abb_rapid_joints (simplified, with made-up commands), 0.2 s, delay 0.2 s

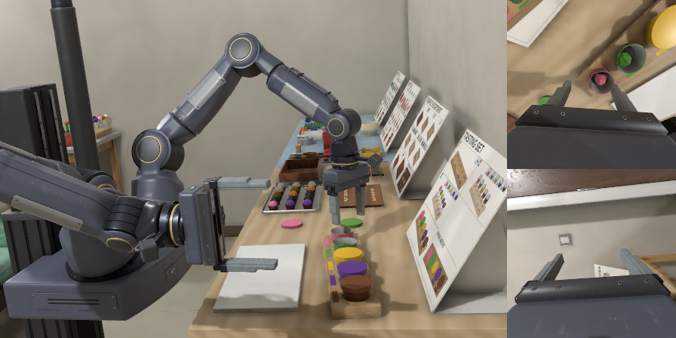R joints 107 41 80 136 149 43 -129, 459 -391 260, 100 -7 0, 0 0 -100, 110. L joints -2 46 5 84 -29 56 -17, 542 175 85, 0 0 -100, -64 -77 0, 76. Torso joints 487. Base. Camera 626 -1135 520, -22 95 -22, 97 21 -9
T_ROB_R: MoveAbsJ [106.7,40.8,79.9,135.8,148.6,42.7,-128.6], v10, fine, tool0;
T_ROB_R: g_MoveTo 109.5;
T_ROB_L: MoveAbsJ [-1.8,45.6,4.9,84.0,-28.8,55.9,-17.2], v10, fine, tool0;
T_ROB_L: g_MoveTo 76.5;
Set_torso [487.1];
Set_base [0.0,0.0,0.0];

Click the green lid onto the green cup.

T_ROB_R: MoveAbsJ [106.7,40.8,79.9,135.8,148.7,42.8,-128.6], v10, fine, tool0;
T_ROB_L: MoveAbsJ [8.6,41.9,4.4,83.7,-28.2,55.9,-28.9], v300, fine, tool0;
